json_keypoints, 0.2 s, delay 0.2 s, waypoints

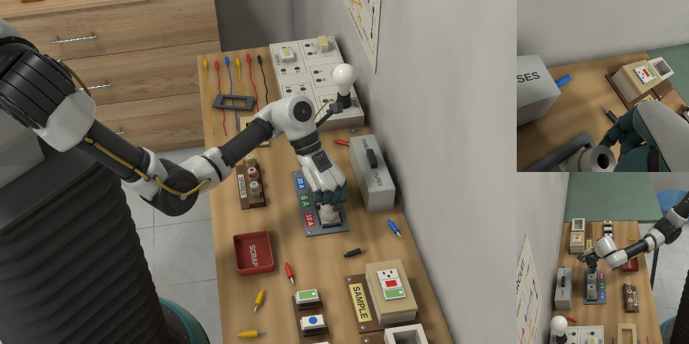R 443 -448 61, 0 1 -100, -23 -97 -1, 15, tips 17 26 124, 15 68 125, 6 44 64, -10 41 57, -22 41 52. Base. Camera -320 -1013 1093, 50 51 -70, 66 -74 -7
{"arm": {"points": [443.2, -448.6, 180.8, 447.0, -430.5, 60.9, 438.9, -464.5, 60.6], "thumb": [16.8, 26.4, 123.9], "index": [14.6, 68.3, 125.1], "middle": [6.4, 44.3, 64.0], "ring": [-9.7, 41.0, 57.2], "little": [-21.7, 41.0, 51.8]}, "base": [0.0, 0.0, 0.000]}

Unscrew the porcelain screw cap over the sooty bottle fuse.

{"arm": {"points": [443.2, -447.9, 180.7, 436.8, -439.7, 60.8, 449.3, -455.9, 60.7], "thumb": [17.6, 62.8, 108.8], "index": [21.3, 31.6, 108.6], "middle": [6.4, 44.5, 63.8], "ring": [-10.7, 42.0, 56.2], "little": [-21.4, 41.1, 51.4]}, "base": [0.7, 0.2, 0.001]}
